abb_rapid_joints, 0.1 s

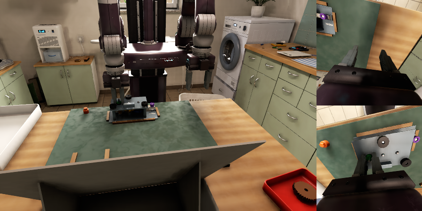R joints -3 13 38 115 1 14 2, 340 -176 83, 0 0 -100, 0 100 0, 19. L joints -9 15 21 115 0 29 9, 380 136 148, 0 0 -100, 0 100 0, 65. Torso joints 789. Base. Camera 1026 -135 444, -86 15 -49, 17 99 1
T_ROB_R: MoveAbsJ [-2.6,12.5,38.0,115.3,0.6,14.2,2.1], vmax, fine, tool0;
T_ROB_R: g_MoveTo 18.8;
T_ROB_L: MoveAbsJ [-9.2,15.0,21.3,115.1,0.4,28.6,8.7], vmax, fine, tool0;
T_ROB_L: g_MoveTo 64.5;
Set_torso [788.5];
Set_base [0.0,0.0,0.0];

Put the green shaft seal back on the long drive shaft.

T_ROB_R: MoveAbsJ [-2.6,12.8,38.1,115.1,0.6,14.1,2.1], vmax, fine, tool0;
T_ROB_R: g_MoveTo 31.8;
T_ROB_L: MoveAbsJ [-9.3,15.0,21.2,115.0,0.4,28.7,8.8], vmax, fine, tool0;
Set_base [0.1,0.0,0.0];
